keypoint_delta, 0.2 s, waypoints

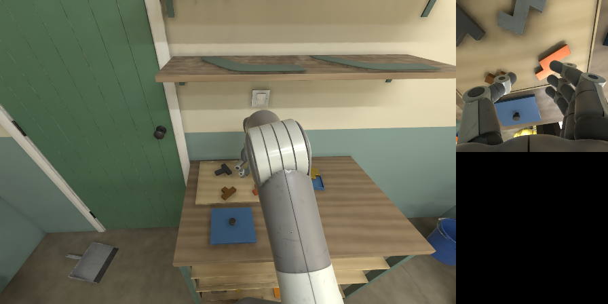R 116 636 608, 3 100 0, 97 -3 -22, 62, tips 0 -43 175, 30 42 178, 0 41 178, -30 42 178. Base. Camera 735, 0 63 78, 100 0 0

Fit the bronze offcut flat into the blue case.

R447506487500499520495501478t500500500i500500500m500500500r500500500 B500500500
